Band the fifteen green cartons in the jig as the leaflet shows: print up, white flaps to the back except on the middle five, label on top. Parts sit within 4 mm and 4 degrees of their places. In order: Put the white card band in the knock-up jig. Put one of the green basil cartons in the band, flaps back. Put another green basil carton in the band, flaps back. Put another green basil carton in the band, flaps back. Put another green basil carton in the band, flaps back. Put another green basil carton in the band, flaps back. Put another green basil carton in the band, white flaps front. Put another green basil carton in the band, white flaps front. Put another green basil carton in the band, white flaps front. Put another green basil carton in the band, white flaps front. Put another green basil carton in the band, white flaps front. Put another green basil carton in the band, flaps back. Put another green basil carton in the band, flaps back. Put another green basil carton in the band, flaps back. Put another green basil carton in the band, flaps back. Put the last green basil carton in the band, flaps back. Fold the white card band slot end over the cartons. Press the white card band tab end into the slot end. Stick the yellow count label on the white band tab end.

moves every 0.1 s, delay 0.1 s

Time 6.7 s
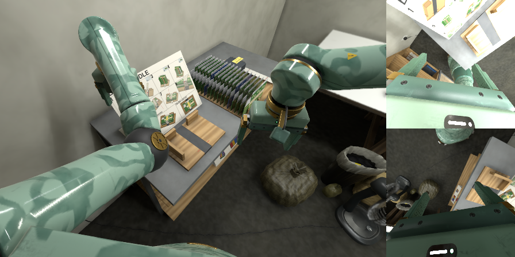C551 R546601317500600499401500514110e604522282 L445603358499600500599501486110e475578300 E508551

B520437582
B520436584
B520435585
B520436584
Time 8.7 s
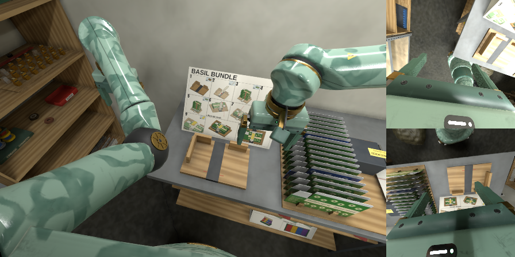C551 R546601317500600499401500514110e606522285 L445603358499600500599501486110e475578299 E508551

B506478529
B504483523
B503487517
B502491511
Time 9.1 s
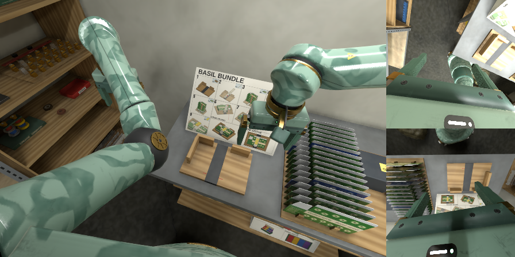C551 R546601317500600499401500514110e605522284 L445603358499600500599501486110e475578299 E508551

hold
hold
hold
hold
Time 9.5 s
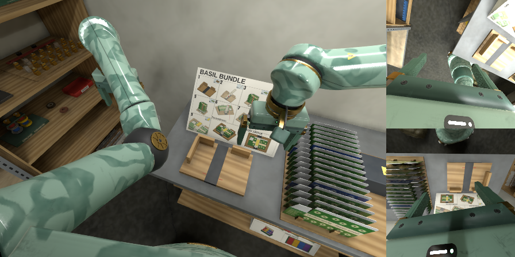C551 R546601317500600499401500514110e606522285 L445603358499600500599501486110e476578299 E508551

hold
E499500
E486500
E459499
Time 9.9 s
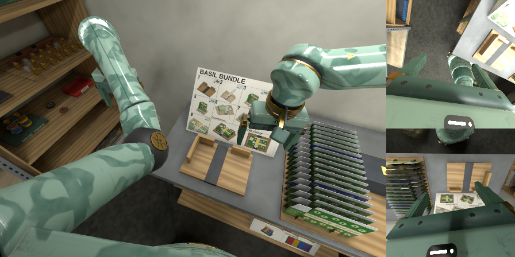C551 R545601317500600499401500514110e606522285 L444603357499600500599501486110e475578299 E508551

E431498
E417497
E425497
E451498
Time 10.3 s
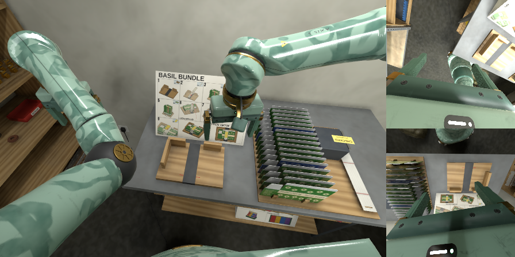C551 R520601326500600499401500486110e587522312 L412603337499600500599501514110e458578289 E492550

hold
hold
hold
hold
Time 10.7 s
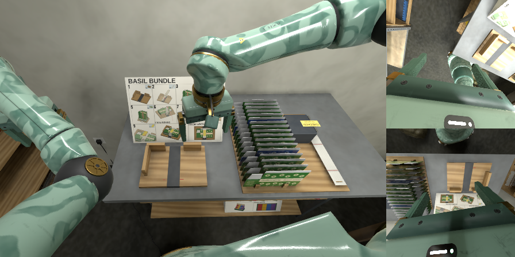C550 R508601328500600499403500474110e576522322 L399603325499600500597501526110e451578284 E485550

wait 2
B501498501
B504490505
B509477511
B513467516
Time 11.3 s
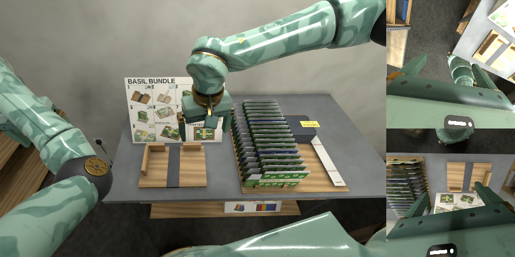C550 R508601328500600499403500474110e577522323 L399603325500600500597500526110e452578284 E485550

B513466517
B509474512
B504488506
hold
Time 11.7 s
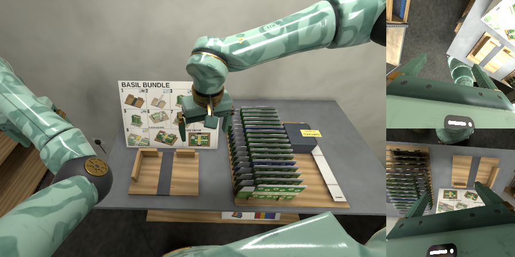C550 R507601327500600499403499474110e574522321 L399603325499600499597501526110e449578282 E485550

hold
hold
hold
hold
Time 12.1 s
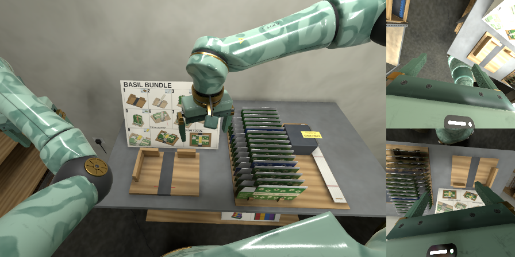C550 R508601328500600499403500474110e577522323 L399603325500600500596500526110e451578284 E485550

hold
hold
hold
hold
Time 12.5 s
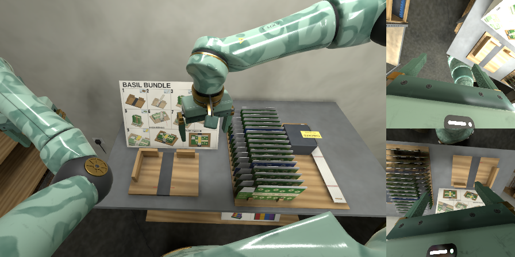C550 R508601328500600499403500474110e576522323 L399603325499600500597501526110e451578284 E485550

R513500504501509501460
R525499508502520502500
R537499511503528503500
R546500514504534504500
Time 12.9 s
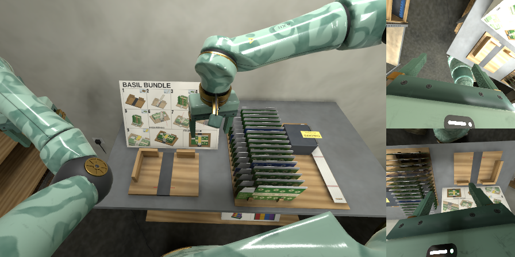C550 R515601330498600501400498494070e587523319 L399603325500600500596501526110e451578284 E485550

R549500515504537504500
R549500515504537504500
R548500515504537504500
R548500514504537504500
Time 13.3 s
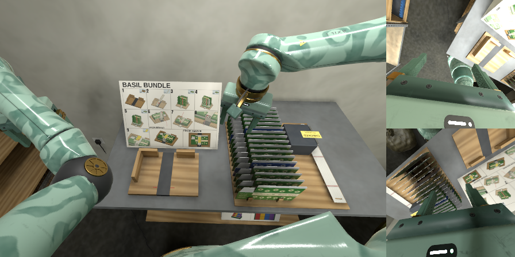C550 R534601336495600508409492541070e603526311 L399603325499600500597501526110e451578284 E485550

R549500513504537504500
R549501511504537504500
R548503507504537505500
R548504504504536506500
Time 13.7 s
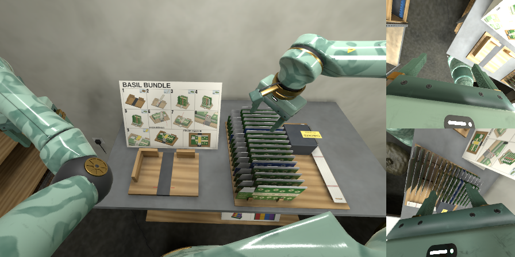C550 R557601342495598518452482586070e622533293 L399603325499600500597501526110e451578284 E485550

R548505501503536507500
R549507498503536508500
R549508494504536509500
R548509491504535509500
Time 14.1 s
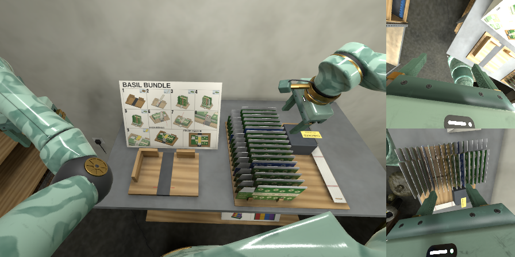C550 R576604342496597524500476597070e629538279 L399603325499600500596501526110e451578284 E485550

R547511487503535510500e512517451
R547512485504535511500e508520450
R546513483504535512500e504521449
R547514480504535512500
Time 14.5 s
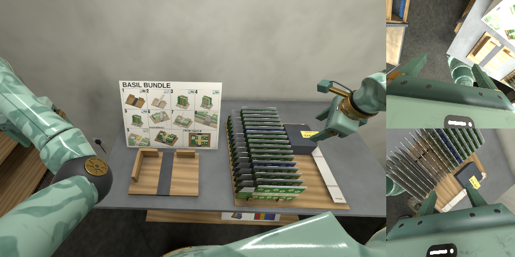C550 R597608338496595532554475581070e635546258 L399603325499600500597501526110e451578284 E485550

R547513479505535512500
R547514479504534512500e492522455
R548514479504534513500e488525460
R546513480504534512500e487523466
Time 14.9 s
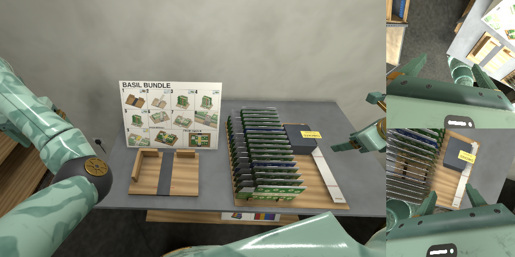C550 R618615329497592540591486540070e633555237 L399603325499600500596501526110e451578284 E485550

R537511483504528509500e489516477
R527507489503519506500e491513484
R514503494501510503500
R504501498
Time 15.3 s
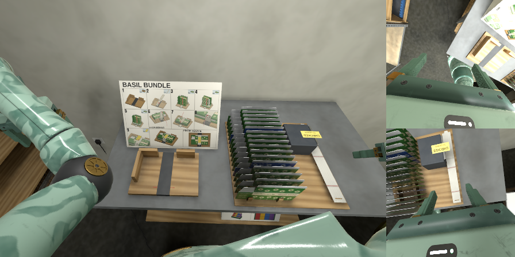C550 R634619322501589545600499499070e628563225 L399603325499600500597501526110e451578284 E485550

R500500500500500500500
hold
hold
hold
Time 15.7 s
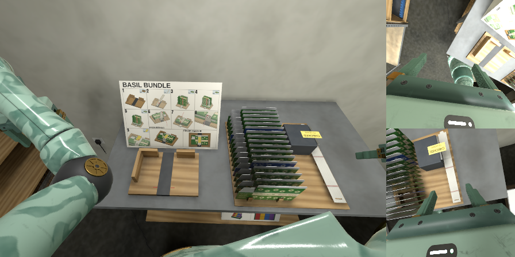C550 R635620321501589545600500496070e628564225 L399603325499600500597501526110e451578284 E485550

hold
R500501500e503494502 L500501500
R500505500e507484503 L500506500e500506501
R500511500e509481505 L500512500e501512501
R499518500e509485507 L499518500e500519501
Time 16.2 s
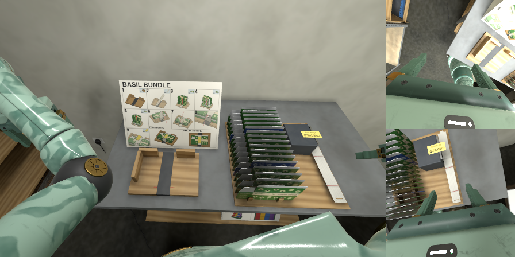C550 R635620321501589545600500496070e629559225 L399603325499600500597501526110e451578284 E485550

R499523501e507490509 L499525500e498525500
R499525501e505494511 L499530501499500500500e497528499
R500524500e503499510 L499528501e497526500
R500522499e502503508 L500525501499500500500e498524501
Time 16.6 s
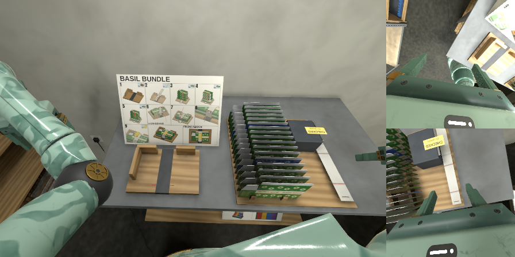C550 R635621320502589545600500496070e633546228 L399606324499600499597501526110e450580282 E485550

R500518499e501506506 L500522500e500521502
R500518500e500506506 L500523500499500499500e499521502
R500519500e500507507 L500523500499500499500e499521503
R500519500e500507507 L499524501499500500500e500522503
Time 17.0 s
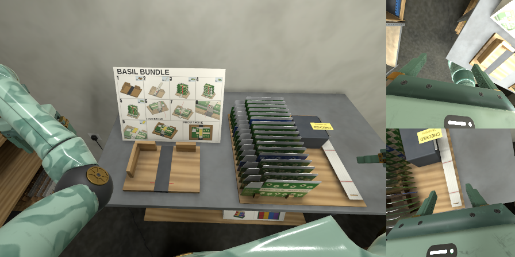C550 R636622318501589545600500496070e634539229 L400608323500600498597501526110e450581281 E485550

R499521499e500507508 L499526501499500500500e499524502
R499520499e499508508 L500526501e499524502
R500519500e499508509 L500525501498500500500e499523502
R500519500e499507509 L500525500498500499500e499522503
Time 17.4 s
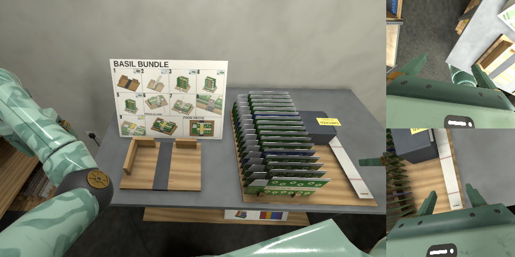C550 R637622316502589545600500496070e634533230 L400610321500600496597501526110e451583279 E485550

R500519500e498506510 L499525500e500522503
R500518500e498505511 L499525501499500500500e500522503
R500515500e497503510 L500521501498500500500e501519505
R500510500e497500509 L500514500e503513506
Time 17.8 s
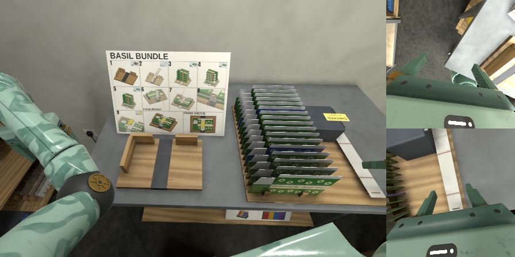C550 R637621314502589545600500496070e634527232 L401612319501600494597501526110e451584278 E485550

Re498495508 Le503506504
hold
hold
hold
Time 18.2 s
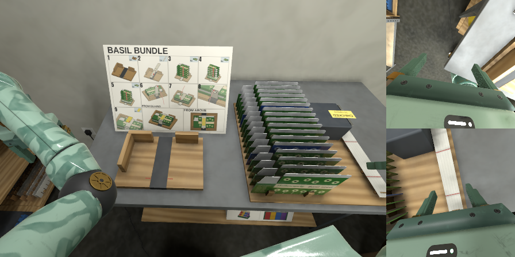C550 R638619312502589545600500496070e634521234 L401611318501600493597501526110e453582278 E485550

hold
R499510500500499500500
R499519499
R500523500
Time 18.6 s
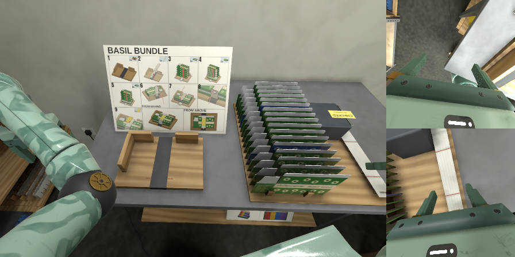C550 R638621312501589545600500496070e634522235 L401611318501600492597501526110e453582278 E485550

R499522500500499500500
R499515500
R500507499500500499464
R500503499
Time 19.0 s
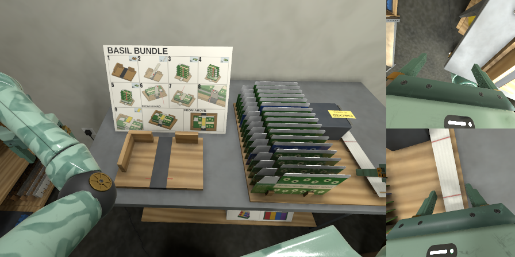C550 R637630312501589545600501498070e635527239 L401611318501600492596501526110e452582278 E485550

hold
R500500500
R502498500 L498500499
R514489499 L489500493500497500500
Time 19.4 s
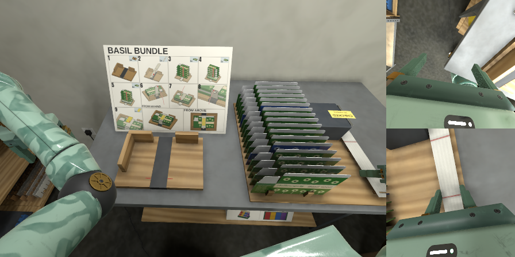C550 R637631312502589546600500497043e635528239 L401611318501600492597501526110e452582278 E485550

R526476499e497484496 L478500487500493500500e493494505
R528459500e495485482 L467500481500490500500e487492507
R523445504e493486475 L459499476500489500500e480494506
R505439511500501501500 L456499472500488500500e475495505
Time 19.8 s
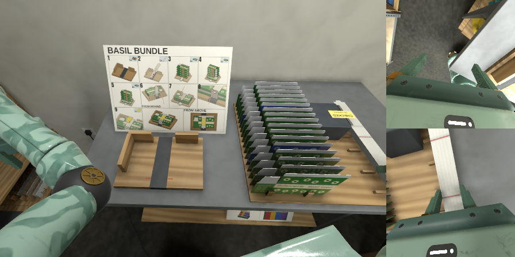C550 R646620312502589545600499497043e634522235 L392612313502600493594501535110e449581280 E485550

R486441520500503501500 L457500471500487500500e475494504
R468456532499505500500 L460501469500487501500e475494503
R456472540499507500500 L462500467500488501500e476494502
R450479544500508500500 L465500465499488501500e475494501
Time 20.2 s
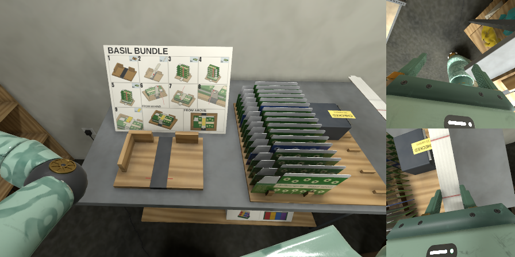C550 R642596321503589545600500493043e631513234 L374612300504600494585500552110e438578282 E485550

R449479543500508500500 L467499462499488500500e474495499
R447477539500507500500 L469499459500488500500e475493499
R445476533499506500500 L471500457500489501500e475494498
R441473524498503501500 L474500456500489501500e474498494
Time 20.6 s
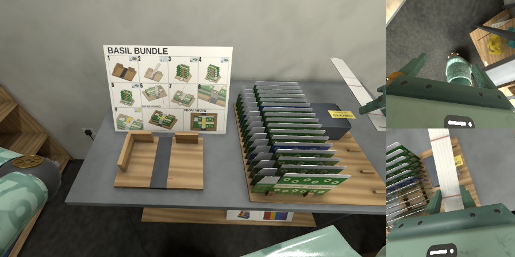C550 R617586341509590542598499480043e632515255 L357612281505600495573500568110e424574282 E485550

R441472515498501501500 L477500457499490500500e473501491
R452476506498499501500e500530531 L482499465499492500500
R464482501498498501500e500539527 L486499474500494500500
R472485499e496558532 L489499479500495500500
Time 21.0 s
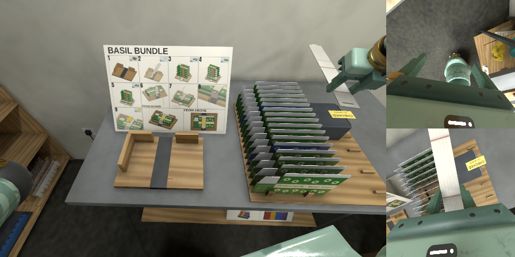C550 R596576347509592539598499478043e633523266 L349612265506600495563500577110e416574279 E485550

R472485499498499501500e488566538 L489499479499495501500
R465483499497498501500 L490500481499495501500
R458479499497497500500 L490500483500495500500
R454478499497497500500 L492501484500496500500
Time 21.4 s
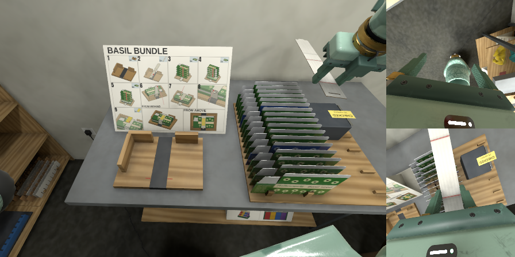C550 R582569347507593537598501480043e627547281 L344612257505600495557501582110e409575276 E485550

R446475498497497500500 L495500490500498500500
R439474495497497501500
R436479487e465470537
R436487478500500500500e462469532
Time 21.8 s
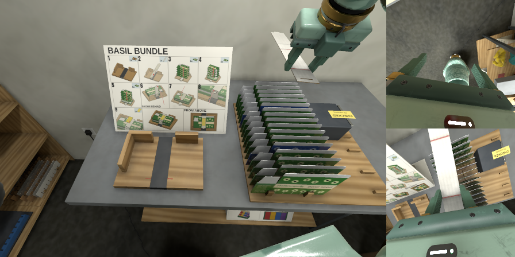C550 R555558345505594533599500484043e609539305 L342612252506600495554501584110e406575274 E485550

R439498470503503500500e462474527 L500499499
R441507465504504500500e458476524
R443512461504505500500e450477523
R445513460504506500500e442478521
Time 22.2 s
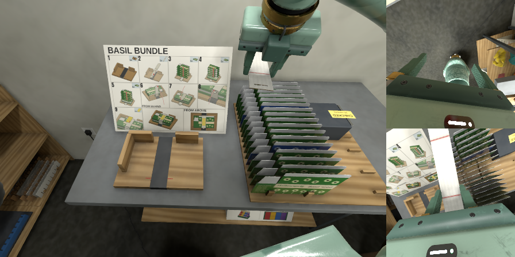C550 R532557334508593537598499480043e595530314 L342612252506600495554501584110e406575274 E485550

R445513460504506499500e433477517
R444514460504505499500e426477510 Le500499500
R444514459504505500500e422479501
R445516458504505500500e419482492
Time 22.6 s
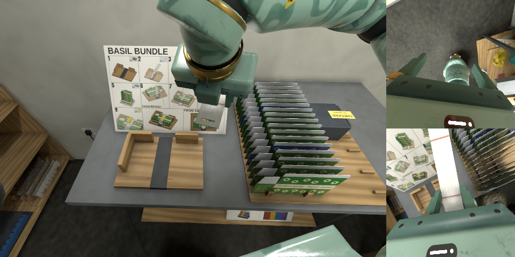C550 R508563317515589543596498471043e566519321 L342612252506600495554501584110e406575274 E485550

R448523462504505500500e425488486
R453534465502505501500e432498482
R464549473500503501500e448517488
R477561482498501502500e465533495
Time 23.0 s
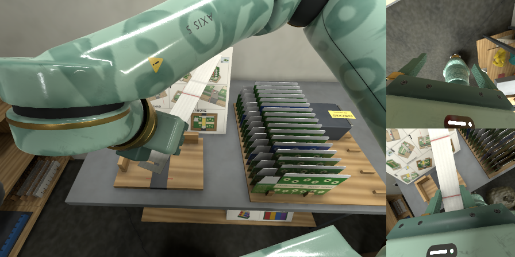C550 R486573301520585549593499463043e533513316 L342612252506600495554501584110e407575274 E485550

R487569489
R492569492496500502500
R494557493496500502500
R496543494
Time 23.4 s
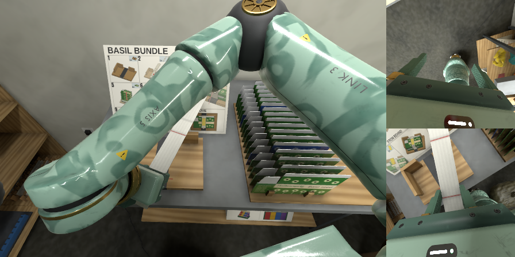C550 R479600296520586547592499462043e520530314 L342612252506600495554501584110e406575274 E485550

R498524496
R500508498
hold
hold
